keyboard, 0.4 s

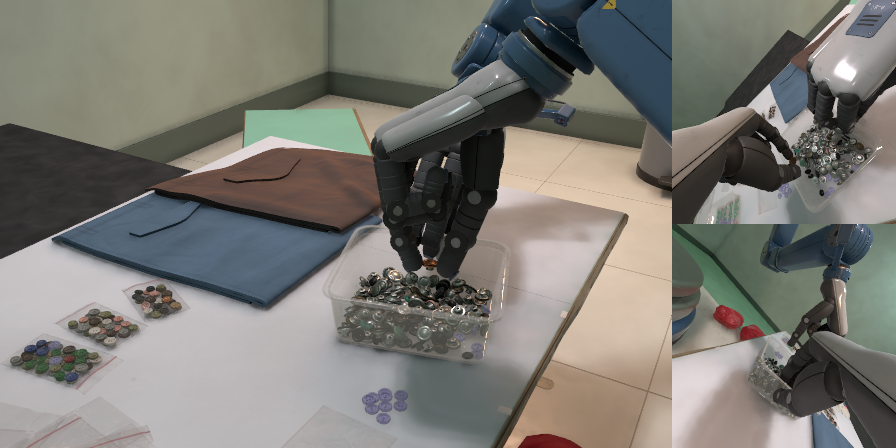R 134 381 730, -28 89 -36, -21 -42 -88, 0, tips 21 56 177, 30 75 178, 5 76 177, -17 78 173, -40 74 155. L 95 324 595, -3 98 -18, 91 -5 -41, 0, tips 32 -52 178, 31 -87 179, 8 -57 91, -14 -53 84, -30 -54 78. Camera 430, 0 44 90, 100 -1 0

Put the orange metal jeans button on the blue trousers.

L> a46 r26 w32 e1 j1
